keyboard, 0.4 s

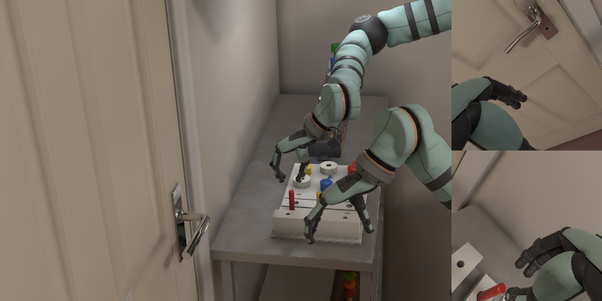R 87 719 1322, -5 100 1, -97 -5 24, 22, tips 12 22 104, 20 57 105, 5 57 105. L 142 638 975, 0 100 -1, 99 0 10, 81, tips 13 10 103, 18 -89 104, 3 -89 105. Base. Camera 828, -3 44 90, 100 7 0

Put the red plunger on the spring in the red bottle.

R> d1 f27
